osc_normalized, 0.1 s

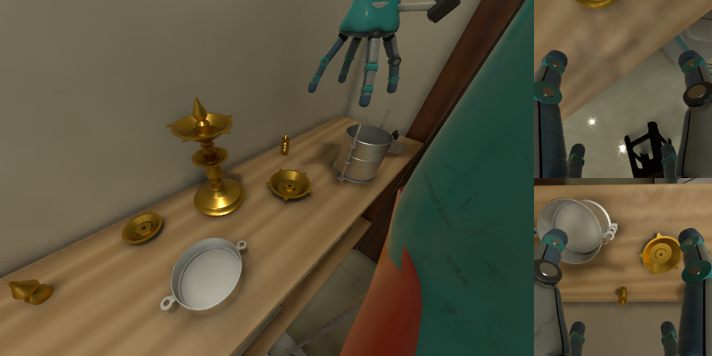R 259 -443 231, -1 -1 -100, 79 61 -1, 126, tips 0 -72 123, 73 0 123, 0 72 123, -73 0 123. L 251 382 168, -1 0 -100, 0 -100 0, 126, tips 0 73 123, 73 0 123, 0 -73 123, -73 0 123. Base. Head -48 41. Camera 132 -63 322, 51 -56 -66, -74 -67 0

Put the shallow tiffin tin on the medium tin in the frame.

[0.062, 0.127, 0.004, 0.000, 0.000, 0.000, -1.00, 0.000, 0.000, 0.000, 0.000, 0.000, 0.000, 0.000, 0.000, 0.000, 0.000, 0.000, 0.000, 0.000, 0.000, 0.000, 0.000, 0.000, 0.000, -1.00, 0.000, 0.000, 0.000, 0.000, 0.000, 0.000, 0.000, 0.000, 0.000, 0.000, 0.000, 0.000, 0.000, 0.000, 0.000, 0.000, 0.000]
